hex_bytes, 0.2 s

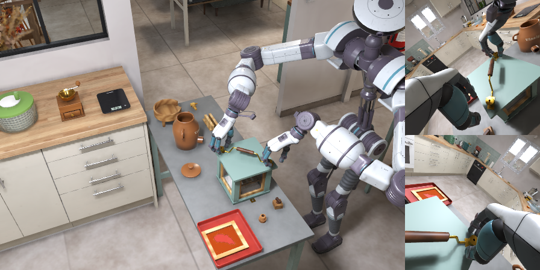R 81 1289 1371, 0 100 1, -79 1 -62, 35, tips 21 31 153, 34 86 155, 9 86 154. L 317 1251 1240, 0 100 -1, 97 0 25, 40, tips 22 -28 153, 33 -88 154, 9 -88 155. Base. Camera 1514, -1 66 75, 100 1 0

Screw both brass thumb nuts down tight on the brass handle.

8027F880E8097ED44EB558008008008008008007FD7E0800800800800800800800AAE800800800800800800800800800800800800
